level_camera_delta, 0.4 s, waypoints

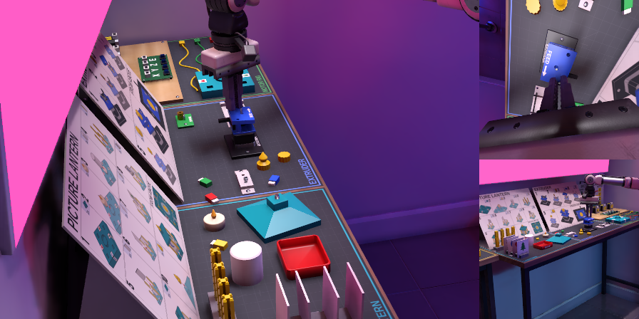R -56 673 1463, -1 100 -1, -77 -1 -64, 7. Camera 763, -3 48 88, 100 7 0

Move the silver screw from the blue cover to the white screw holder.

R501499504502392500493
